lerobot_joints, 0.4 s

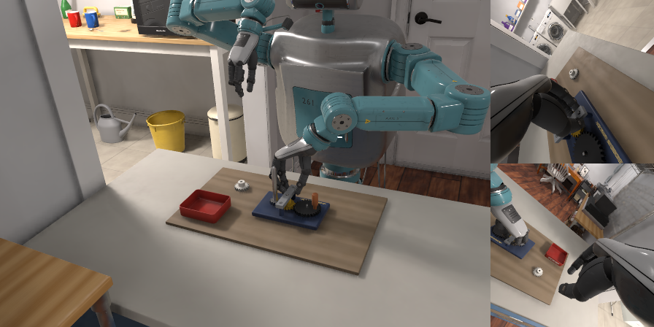R joints 135 27 -83 114 -93 96 -93, 468 -64 246, 0 0 -100, 100 0 0, 12, tips 15 28 125, 16 66 125, 6 44 75. L joints 100 43 -82 97 99 -59 -34, 566 118 59, 17 2 -98, -14 99 0, 13, tips 15 -31 124, 22 -59 125, 4 -59 125. Torso joints 186. Base. Camera 1330 564 614, -70 -53 -48, -57 82 -7
{"right_j1.pos": 135.1, "right_j2.pos": 27.4, "right_j3.pos": -82.9, "right_j4.pos": 114.5, "right_j5.pos": -92.9, "right_j6.pos": 96.2, "right_j7.pos": -93.4, "right_grip.pos": 13, "right_thumb_x.pos": 15.0, "right_thumb_y.pos": 27.5, "right_thumb_z.pos": 124.6, "right_index_x.pos": 15.6, "right_index_y.pos": 65.9, "right_index_z.pos": 125.2, "right_middle_x.pos": 6.3, "right_middle_y.pos": 43.7, "right_middle_z.pos": 74.6, "left_j1.pos": 99.9, "left_j2.pos": 43.1, "left_j3.pos": -82.2, "left_j4.pos": 97.2, "left_j5.pos": 98.7, "left_j6.pos": -58.7, "left_j7.pos": -34.3, "left_grip.pos": 13, "left_thumb_x.pos": 15.1, "left_thumb_y.pos": -31.2, "left_thumb_z.pos": 124.2, "left_index_x.pos": 22.0, "left_index_y.pos": -58.5, "left_index_z.pos": 125.2, "left_middle_x.pos": 3.9, "left_middle_y.pos": -59.5, "left_middle_z.pos": 125.0, "t1.pos": 186.1, "forward.pos": 0.0, "left.pos": 0.0, "turn_left.pos": 0.0}

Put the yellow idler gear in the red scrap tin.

{"right_j1.pos": 132.6, "right_j2.pos": 24.2, "right_j3.pos": -83.3, "right_j4.pos": 110.2, "right_j5.pos": -95.7, "right_j6.pos": 92.3, "right_j7.pos": -99.2, "right_grip.pos": 13, "right_thumb_x.pos": 15.1, "right_thumb_y.pos": 27.2, "right_thumb_z.pos": 124.7, "right_index_x.pos": 15.4, "right_index_y.pos": 66.3, "right_index_z.pos": 125.3, "right_middle_x.pos": 6.3, "right_middle_y.pos": 43.7, "right_middle_z.pos": 74.7, "left_j1.pos": 102.3, "left_j2.pos": 42.8, "left_j3.pos": -80.6, "left_j4.pos": 96.8, "left_j5.pos": 100.4, "left_j6.pos": -61.7, "left_j7.pos": -33.6, "left_grip.pos": 0, "left_thumb_x.pos": 17.2, "left_thumb_y.pos": -48.5, "left_thumb_z.pos": 118.5, "left_index_x.pos": 20.7, "left_index_y.pos": -45.8, "left_index_z.pos": 120.5, "left_middle_x.pos": 4.0, "left_middle_y.pos": -52.8, "left_middle_z.pos": 122.0, "t1.pos": 186.1, "forward.pos": -0.3, "left.pos": -0.1, "turn_left.pos": 0.0}
